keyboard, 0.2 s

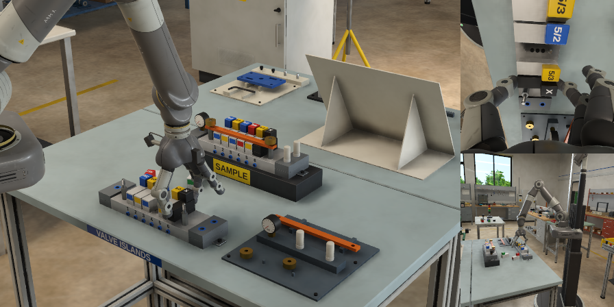R -136 868 1617, 0 100 0, 65 0 76, 68, tips 0 -49 176, 30 94 176, 0 42 178, -30 106 172. Base. Camera 938, -1 42 91, 100 2 0

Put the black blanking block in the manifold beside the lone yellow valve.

> f4 x15
